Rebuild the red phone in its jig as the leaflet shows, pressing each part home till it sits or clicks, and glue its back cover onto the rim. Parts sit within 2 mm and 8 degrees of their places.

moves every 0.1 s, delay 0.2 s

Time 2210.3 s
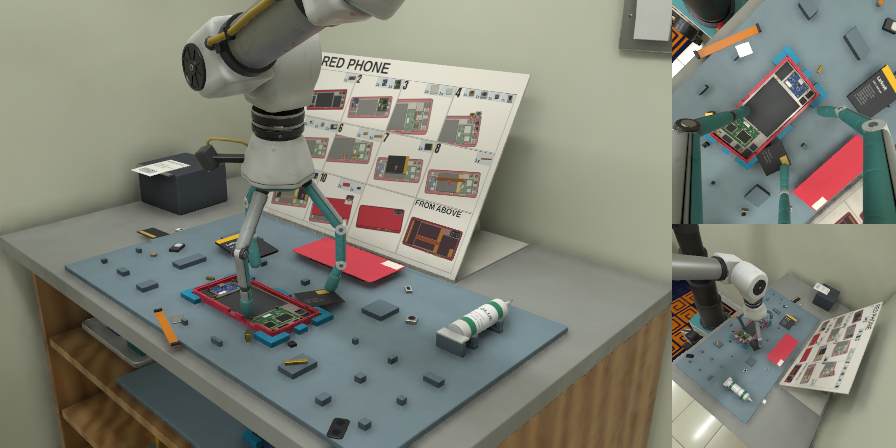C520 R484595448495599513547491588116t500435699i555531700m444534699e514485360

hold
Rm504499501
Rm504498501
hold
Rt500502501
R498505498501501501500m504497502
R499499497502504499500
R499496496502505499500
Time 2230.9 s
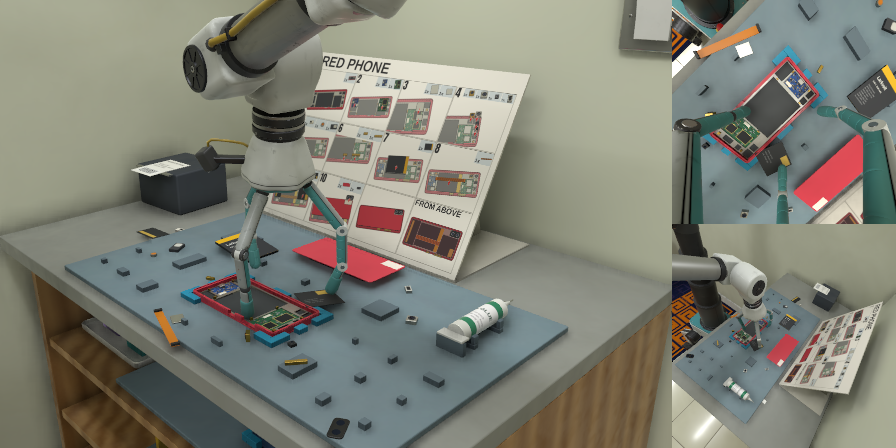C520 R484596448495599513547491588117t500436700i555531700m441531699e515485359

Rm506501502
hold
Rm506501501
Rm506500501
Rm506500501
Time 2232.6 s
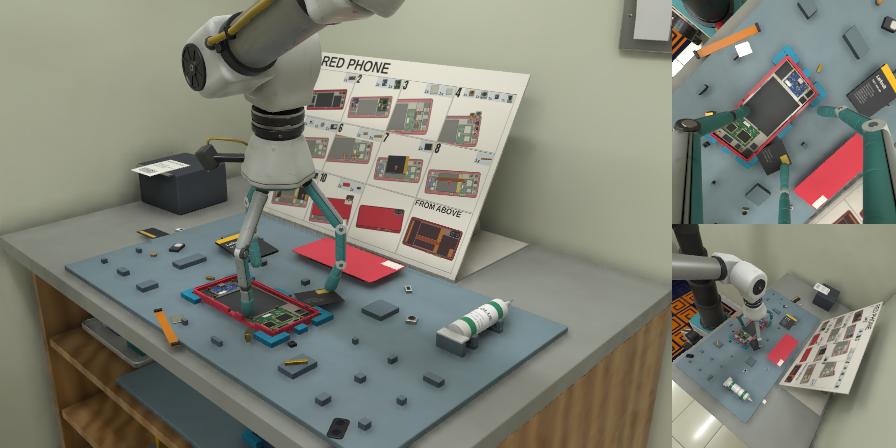C520 R484595448496599513548490587115t500435700i555531700m446533700e515485360

Rm498500499
Rt500499500m496501499
Rm496501499
hold
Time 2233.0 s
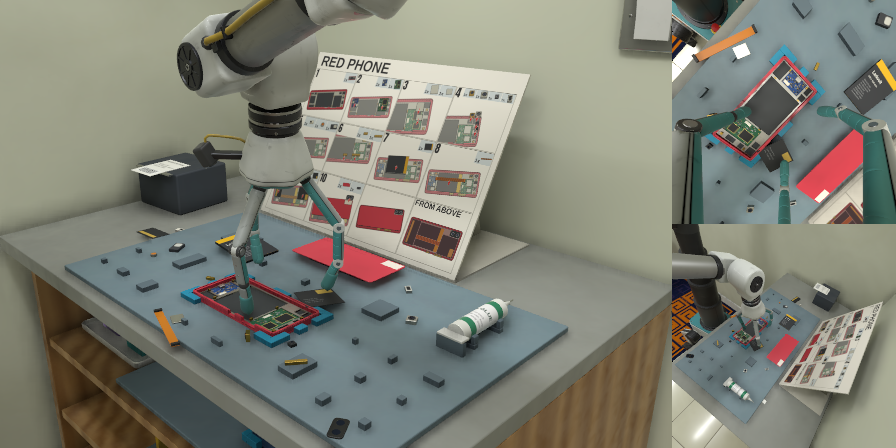C520 R484594448497599515551489585112t500437700i555531700m448531700e515485358

R499503499
R499508499499500501500m499501500
R499511500499498502500
R497510501499495502500
R496507501499494502500
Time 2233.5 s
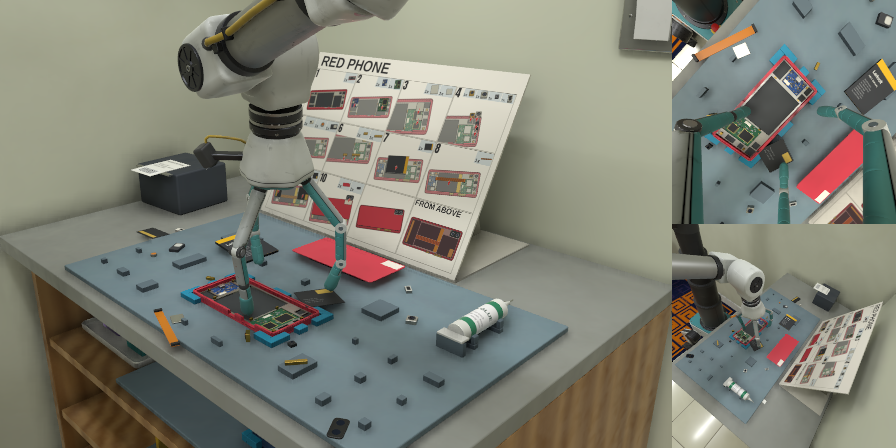C520 R485595448497599515551489585114t500436700i555531700m445532700e515485357

R496507501
R497507500500497501500
Rm504502501
Rm505502501
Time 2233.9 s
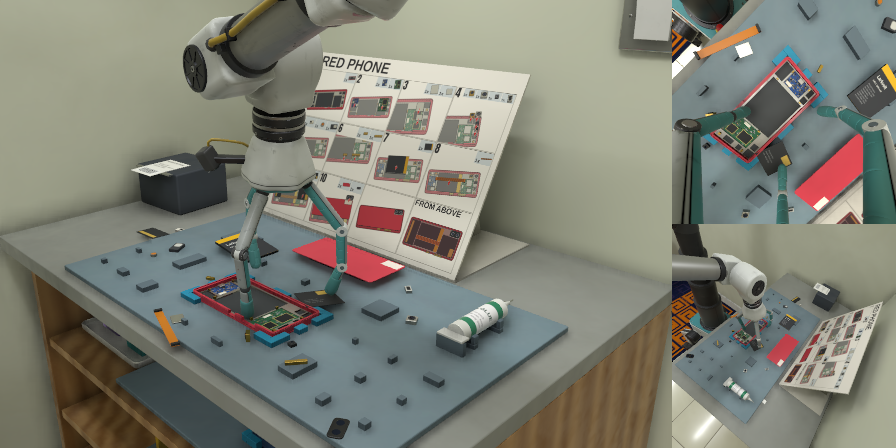C520 R484596448495599513548491587116t500436699i555531700m442531699e515485359

Rm505502501
Rm505502501
R498507499m505502501
Rm506501502
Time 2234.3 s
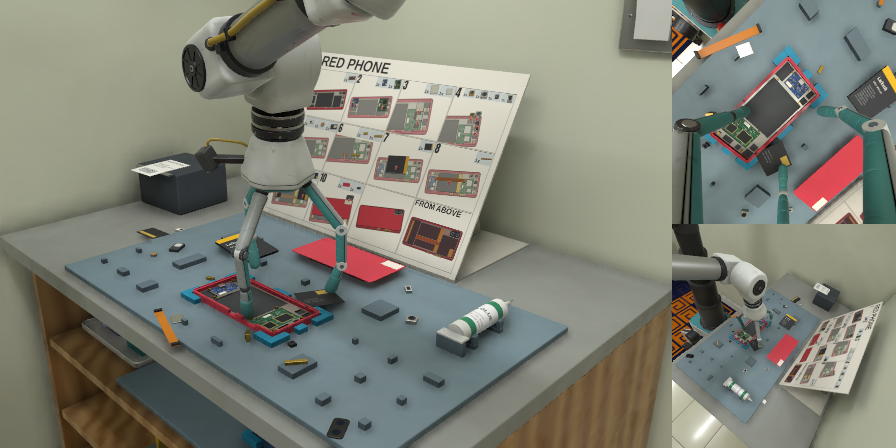C520 R484596448495599513547491588116t500436699i555531700m442532699e515485360

hold
R498507499
hold
hold
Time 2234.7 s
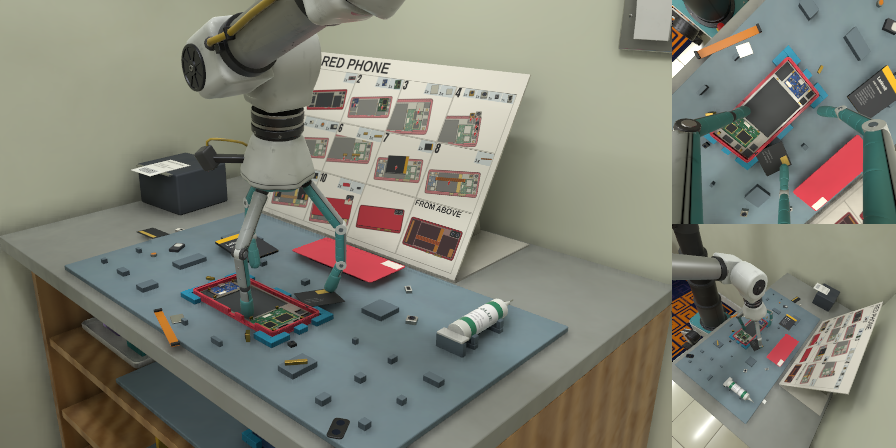C520 R484595448495599513547491588116t500436699i555531700m444533699e515485360

Rm505499501
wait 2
Rm505498502
hold
R498504498501501501500t500501501
R499499497502504500500m505498501
R499496497502505499500t500502500
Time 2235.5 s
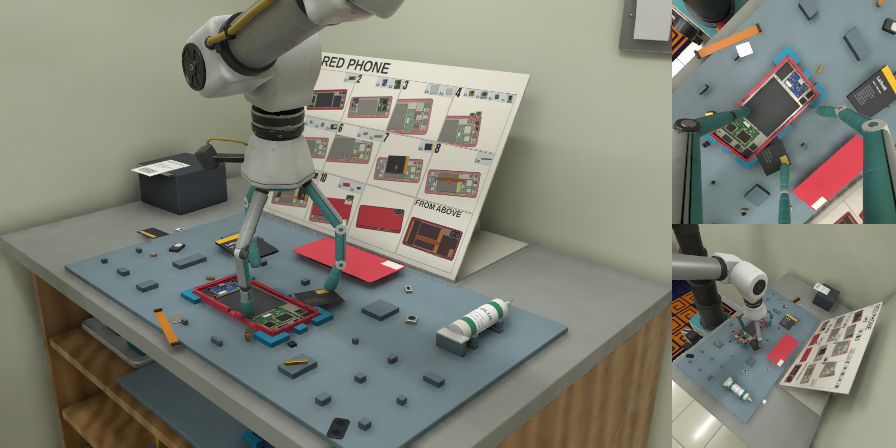C520 R484595448495599513547491588116t500435699i555531700m445533700e515485360

R499496497m503496500
Rt500500499m500497500
R498499499501501500500t500499500m497500499
Rm496501499
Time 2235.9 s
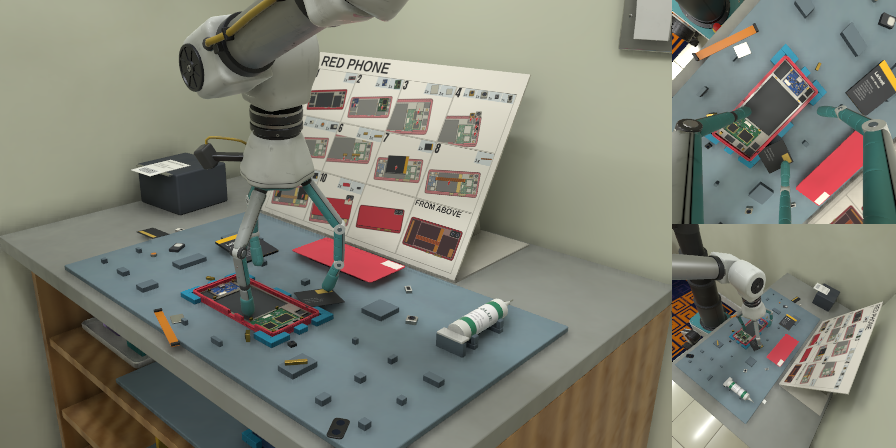C520 R484594448497599514551489586111t500437700i555531700m449531700e515485358

hold
R499501500m498501500
R499505500500500501500
R499509500499499501500
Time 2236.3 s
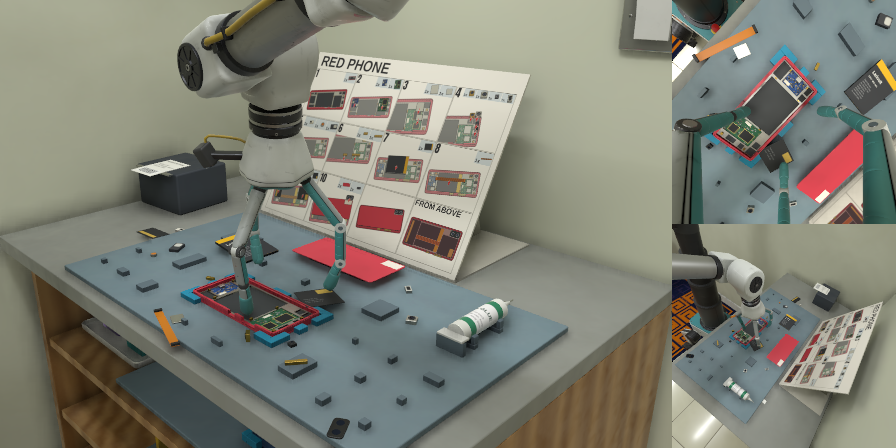C520 R484594448497599515551489585114t500436700i555531700m445531700e515485357

R497510501499496502500e500499510
R496508502499494501500
hold
hold
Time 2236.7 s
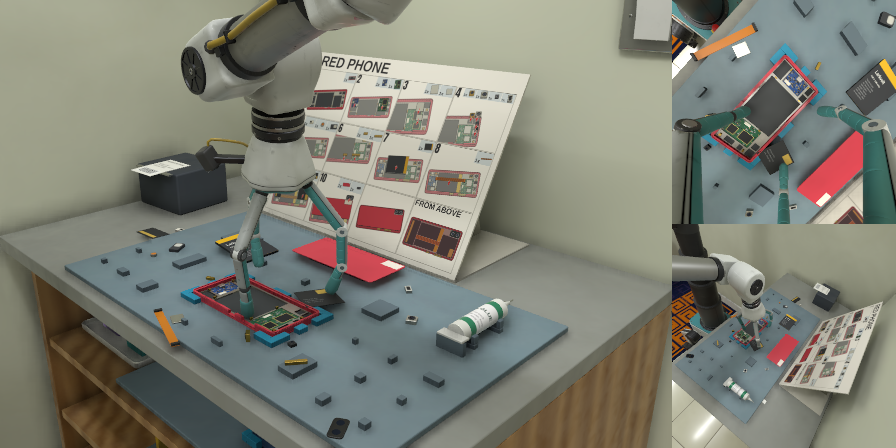C520 R484595448496599514551490586115t500436700i555531700m444532699e515485358

R498507500500498501500m504502501
Rm505502501
Rm505502501
Rm506502501
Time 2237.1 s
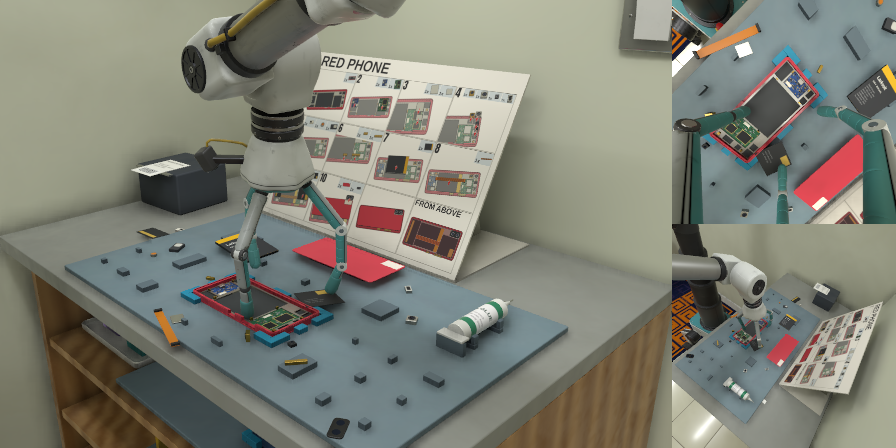C520 R484596448495599513547491588117t500436699i555531700m441531699e515485360

hold
Rm506502501
Rm506501502
Rm506501502
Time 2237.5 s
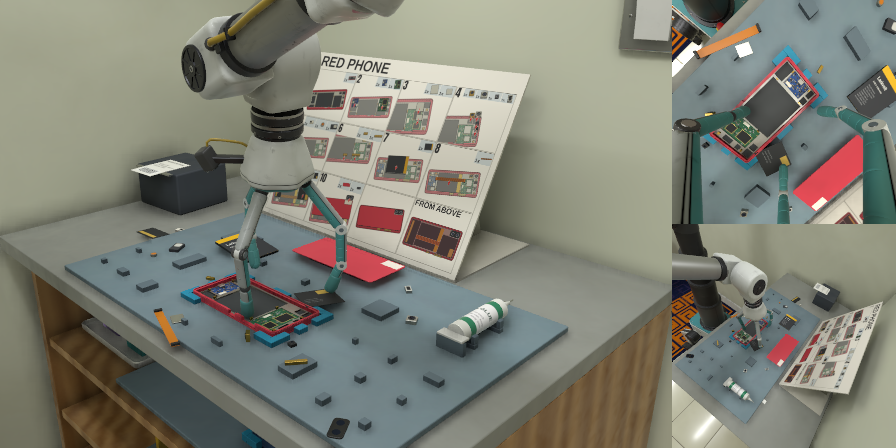C520 R484596448495599513547491588116t500436699i555531700m443532699e515485360

hold
hold
Rm505499502
hold
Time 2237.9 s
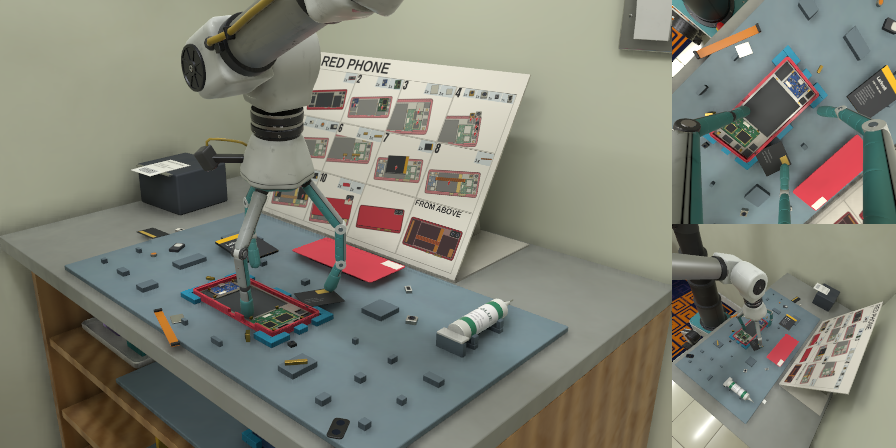C520 R484595448495599513547491588116t500435699i555531700m444534699e515485360

hold
Rm505498501
Rt500502501
R498507498
R499502497502502501500m505498501
R499497496502505499500m505497501
R499496497502505499500
R498496498t500501500m502496500
